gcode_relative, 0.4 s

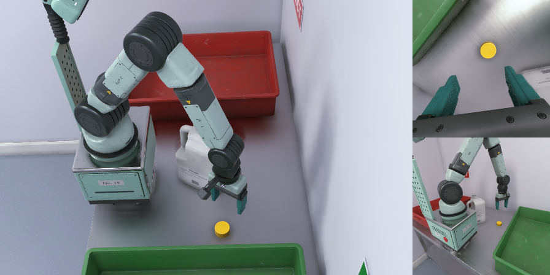R 342 -207 171, 0 0 -100, -84 55 0, 75. Camera 349 -949 1267, -5 67 -74, 100 1 -6

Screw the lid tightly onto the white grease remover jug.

G91 G1 X-16.5 Y4.6 Z-78.9 A0.4 B0.3 C3.0 S75.0
